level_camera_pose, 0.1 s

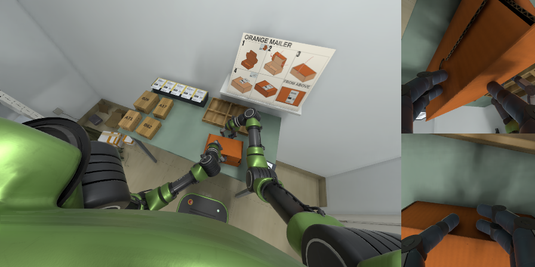R 177 794 447, -16 98 -7, 98 15 -11, 23, tips 0 -21 146, 12 21 147, -12 18 146. L 123 746 314, 45 84 32, -25 -23 94, 56, tips 0 34 145, 12 -35 146, -12 -42 146. Base. Camera 1680, 0 86 51, 100 0 0
R544699362484598493598515489023t500500500i500500500m500500500 L531687329545584532475477594056t500500500i500500500m500500500 B500500500

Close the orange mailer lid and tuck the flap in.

R545698362484598493598515489022t500501499i500501500m500499500 L529688327547587516474496596053t500497500i500502500m500503500
